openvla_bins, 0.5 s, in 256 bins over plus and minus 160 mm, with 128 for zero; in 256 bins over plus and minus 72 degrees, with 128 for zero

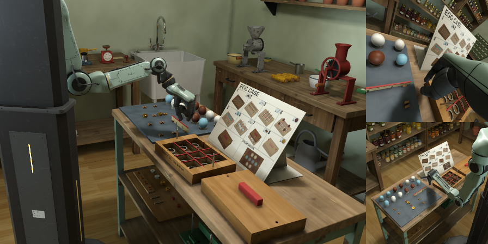R 7 -20 1602, -2 94 35, 97 10 -23, 5, tips 19 38 149, 21 73 150, 8 52 90, -14 48 79. Base. Camera 674, 4 -93 -37

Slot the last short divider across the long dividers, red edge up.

116 105 184 130 96 116 13 128 128 128 128 128 128 128 128 128 128 128 128 128 128 128
